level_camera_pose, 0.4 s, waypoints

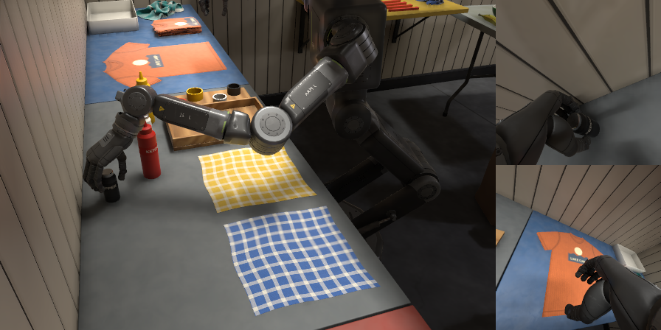R -127 447 1668, 0 100 0, -99 0 15, 54, tips 15 12 124, 21 81 126, 4 81 125, -12 82 122, -28 84 109. L -342 626 835, 0 100 0, 85 0 52, 41, tips 15 -18 125, 21 -74 126, 4 -75 125, -12 -75 122, -28 -75 109. Base. Camera 688, 0 57 82, 100 0 0
R468612667500600500401500515054t500500500i500500500m500500500r500500500l500500500 L415657459500600500585500552041t500500500i500500500m500500500r500500500l500500500 B500500500

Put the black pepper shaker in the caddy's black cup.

Ri500499500l500499501 L415657459500600500585500552028t500496500i500507500m500508500r500508500l500509500
